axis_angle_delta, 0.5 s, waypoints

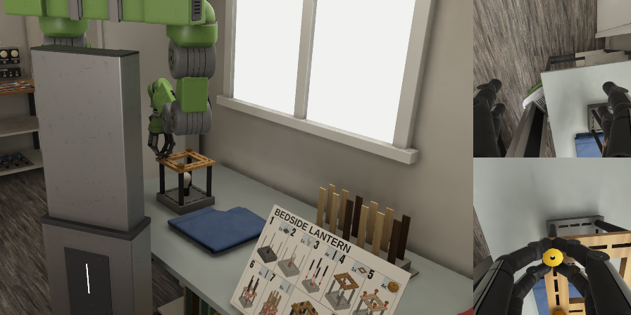R 470 89 206, 0 0 -100, 81 -59 0, 0, tips 19 -7 147, 18 9 148, -18 11 147, -18 -9 147. L 469 422 340, 0 -1 -100, 75 -66 0, 126, tips 18 74 147, 18 -74 147, -18 -74 147, -18 74 147. Base. Camera -1096 -680 826, 90 27 -34, 29 -95 4

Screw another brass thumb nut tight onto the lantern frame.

right position: 0.0 0.0 -0.1; rotation: -0.01 0.00 -1.00 25.8; thumb: 0.0 0.6 -0.4; index: 0.0 -1.0 -0.5; middle: 0.0 -1.4 -0.6; ring: 0.0 1.1 -0.6
left position: 0.0 0.0 0.0; rotation: 1.00 -0.01 0.02 0.1
base: 0.0 0.0 0.0
